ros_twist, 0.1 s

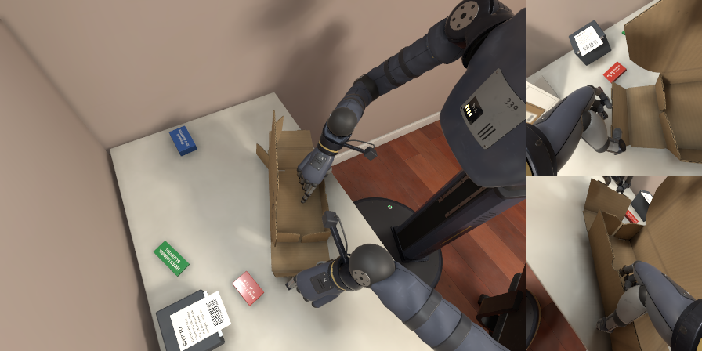R 435 -24 19, -5 -6 -100, 72 69 -8, 67, tips 16 -8 123, 15 103 125, 6 44 74, -10 40 66, -21 39 60. L 498 235 72, -17 -30 -94, -91 -32 27, 27, tips 16 -16 107, 17 -73 105, 6 -43 74, -10 -40 66, -21 -39 60. Base. Camera 622 381 776, -4 -52 -85, -100 9 0

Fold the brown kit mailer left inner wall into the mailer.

right_twist: {linear: {x: 0.001, y: -0.018, z: -0.001}, angular: {x: 0.00, y: 0.00, z: 0.00}}
right_gripper: {position: 0.052}
right_thumb: {thumb_x: 0.000, thumb_y: 0.000, thumb_z: 0.000}
right_index: {index_x: 0.000, index_y: 0.000, index_z: 0.000}
right_middle: {middle_x: 0.000, middle_y: 0.000, middle_z: 0.000}
right_ring: {ring_x: 0.000, ring_y: 0.000, ring_z: 0.000}
right_little: {little_x: 0.000, little_y: 0.000, little_z: 0.000}
left_twist: {linear: {x: 0.005, y: 0.125, z: 0.045}, angular: {x: -0.15, y: 0.02, z: 0.00}}
left_gripper: {position: 0.027}
left_thumb: {thumb_x: 0.000, thumb_y: 0.000, thumb_z: 0.000}
left_index: {index_x: 0.005, index_y: -0.008, index_z: 0.014}
left_middle: {middle_x: 0.000, middle_y: 0.000, middle_z: 0.000}
left_ring: {ring_x: 0.000, ring_y: 0.000, ring_z: 0.000}
left_little: {little_x: 0.000, little_y: 0.000, little_z: 0.000}
cmd_vel: {linear: {x: 0.000, y: 0.000}, angular: {z: 0.00}}
